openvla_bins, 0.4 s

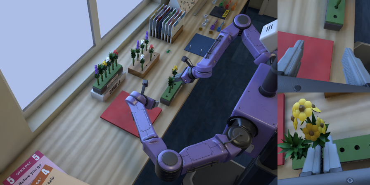R 200 -76 1508, -61 18 77, 51 -65 56, 8. L 59 43 1384, 35 2 94, 86 39 -33, 68. Base. Camera 1225, 1 -65 -76

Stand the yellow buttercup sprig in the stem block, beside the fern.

128 138 139 128 128 128 17 128 128 128 128 128 128 185 128 128 128
